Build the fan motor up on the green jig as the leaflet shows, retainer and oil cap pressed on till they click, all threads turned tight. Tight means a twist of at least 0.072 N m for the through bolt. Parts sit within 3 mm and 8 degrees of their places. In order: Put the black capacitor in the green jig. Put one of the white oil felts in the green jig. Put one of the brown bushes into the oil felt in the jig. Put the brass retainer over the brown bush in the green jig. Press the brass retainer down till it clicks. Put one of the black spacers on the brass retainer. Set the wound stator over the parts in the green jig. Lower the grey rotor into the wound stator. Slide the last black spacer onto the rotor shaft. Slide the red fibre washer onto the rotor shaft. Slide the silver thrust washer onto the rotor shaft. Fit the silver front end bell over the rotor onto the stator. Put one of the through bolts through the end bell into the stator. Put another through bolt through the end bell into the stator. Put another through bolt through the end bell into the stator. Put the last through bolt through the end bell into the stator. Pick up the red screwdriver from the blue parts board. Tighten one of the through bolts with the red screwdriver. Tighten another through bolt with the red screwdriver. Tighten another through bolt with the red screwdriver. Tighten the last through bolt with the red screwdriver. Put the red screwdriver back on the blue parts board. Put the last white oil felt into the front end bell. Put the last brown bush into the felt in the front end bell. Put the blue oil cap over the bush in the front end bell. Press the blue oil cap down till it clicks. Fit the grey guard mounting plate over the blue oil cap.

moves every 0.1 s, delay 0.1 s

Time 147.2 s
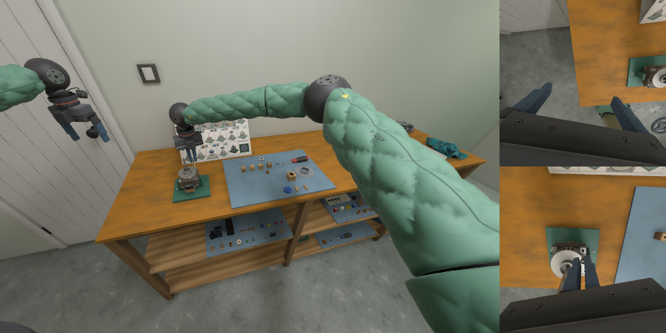C539 R435622406500600500587500549008e552539361 L351586390500600500600500493110e311546270

R501505498
R501505499
R501504499
R501503499
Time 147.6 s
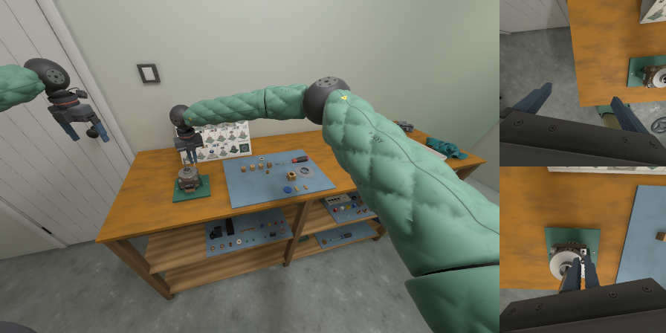C539 R435624406500600500587500549008e552540361 L351587390500600500600500493110e311546270

R501503499
hold
hold
hold
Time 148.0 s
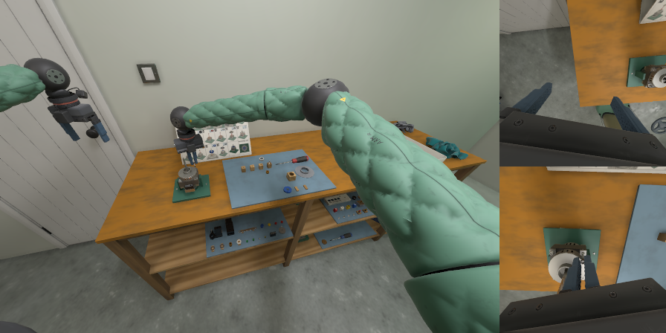C539 R435626406500600500587500549008e552541361 L351587390500600500600500493110e311546270

R501502498
R501506498
R502508499
R502507499500500500509
R501504499
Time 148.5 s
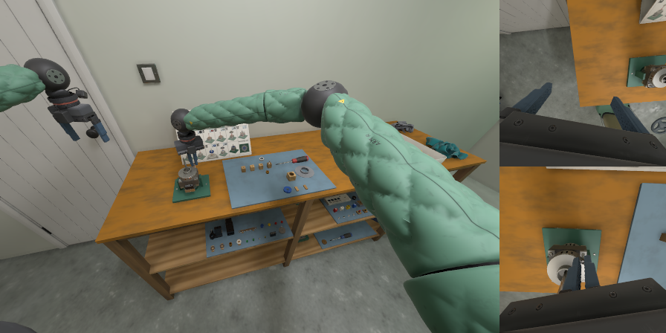C539 R435628406500600500587500549008e552542361 L351587390500600500600500493110e311546270

hold
hold
hold
hold
R507495501
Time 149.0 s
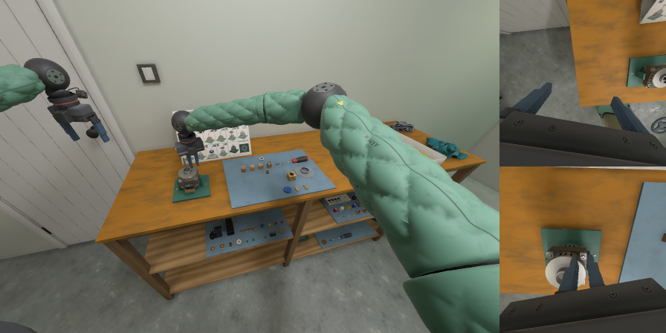C539 R435629406500600500587500549017e551543361 L351587390500600500600500493110e311546270

R516492504500501500500
R534493510
R551497515500502500500e532500501
R563500519
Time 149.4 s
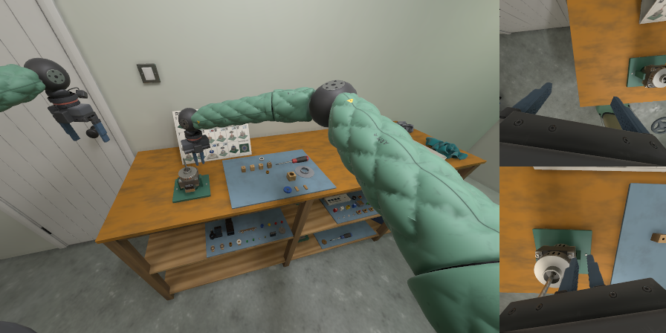C539 R445628409500600500588500548017e558542362 L351587390500600500600500493110e312546270

R564500519500502500500
R564500519500502500500
R564499520
R563500520500501500500e536503495
